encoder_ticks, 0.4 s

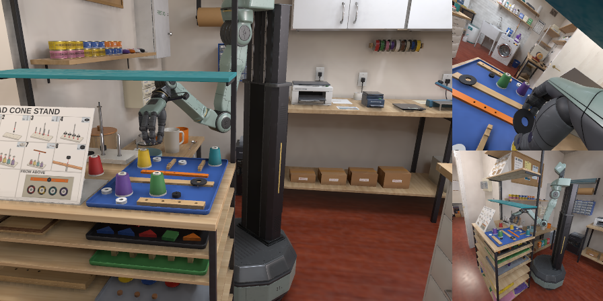R joints -1 8 124 30 -87 -23, 574 142 975, 17 21 -96, 78 57 26, 48, tips 20 22 149, 31 89 150, 8 89 149, -14 50 72. Torso joints 647. Base. Camera 1096 1293 1327, -57 -76 -31, -80 60 0
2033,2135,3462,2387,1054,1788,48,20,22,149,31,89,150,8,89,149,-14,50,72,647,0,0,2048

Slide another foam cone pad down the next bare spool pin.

2140,2212,3446,2396,953,1782,34,20,26,148,31,87,149,8,87,149,-14,50,72,647,0,0,2048
